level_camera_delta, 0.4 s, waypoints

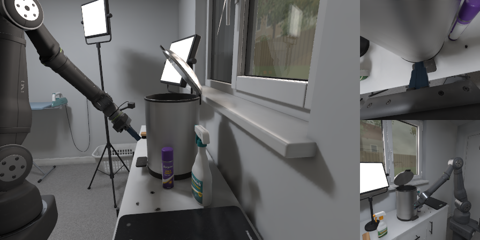R -197 309 879, 62 78 7, 11 0 -99, 0. Camera 1268, 0 25 97, 100 1 0

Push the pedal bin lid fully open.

R508361501505500456500
